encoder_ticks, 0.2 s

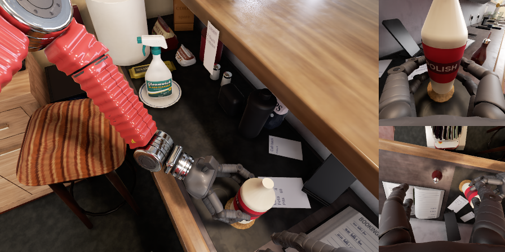R joints 113 27 -90 109 -74 92 172, 442 -59 235, 0 0 -100, -1 100 0, 126, tips 18 -74 147, 18 74 147, -18 74 147, -18 -74 147. L joints -65 138 26 116 -85 -39 -101, 520 92 94, 47 -85 -25, -88 -48 0, 57, tips 19 38 146, 18 -34 146, -18 -32 146, -18 36 146. Torso joints 337. Camera 312 65 584, 38 44 -81, 79 -61 4
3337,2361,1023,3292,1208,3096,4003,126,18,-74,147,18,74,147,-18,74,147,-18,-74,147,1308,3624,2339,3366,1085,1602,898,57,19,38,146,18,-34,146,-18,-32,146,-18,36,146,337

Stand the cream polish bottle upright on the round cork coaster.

3338,2362,1024,3293,1209,3096,4003,126,18,-74,147,18,74,147,-18,74,147,-18,-74,147,1294,3643,2323,3350,1084,1569,904,42,19,5,136,18,13,124,-18,14,125,-18,-12,126,337
